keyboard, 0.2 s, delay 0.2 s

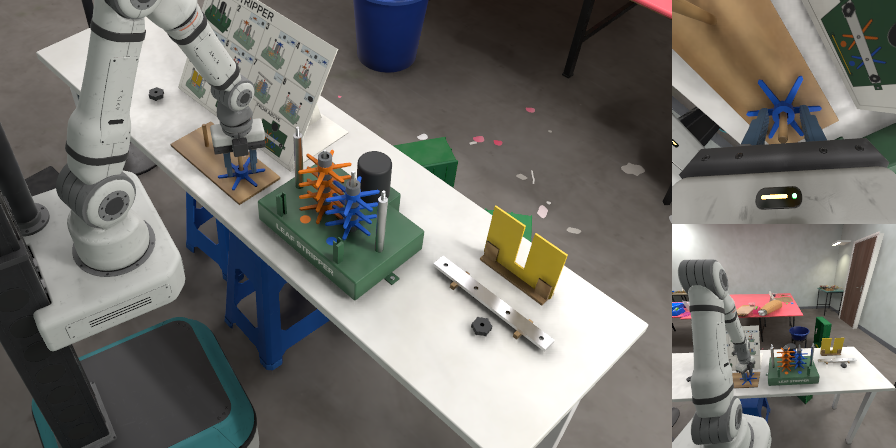R -202 1223 1240, 0 100 0, 97 0 23, 43. Base. Camera 1252, 1 75 66, 100 -1 0

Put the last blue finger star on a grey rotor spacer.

> x24
